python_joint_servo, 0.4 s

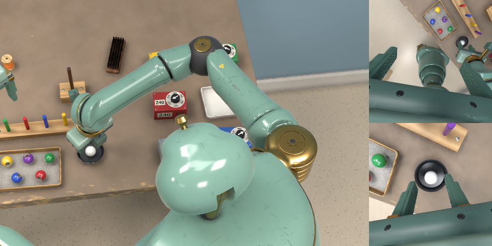R joints 94 18 -99 94 103 -94 108, 507 -43 67, 18 -2 -98, 0 -100 2, 48. L joints 128 20 -96 63 163 -135 95, 554 151 385, 0 0 -100, 0 -100 0, 110. Torso joints 297. Camera -129 352 1472, 32 -38 -87, -70 -71 6
right.servo_j([1.646, 0.307, -1.736, 1.646, 1.789, -1.641, 1.879])
right.gripper.move(0.048)
left.servo_j([2.238, 0.357, -1.669, 1.103, 2.851, -2.361, 1.662])
left.gripper.move(0.110)
torso.move(0.297)

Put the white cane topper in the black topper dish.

right.servo_j([1.803, 0.322, -1.705, 1.720, 1.985, -1.738, 1.944])
right.gripper.move(0.110)
left.servo_j([2.237, 0.357, -1.669, 1.102, 2.850, -2.361, 1.662])
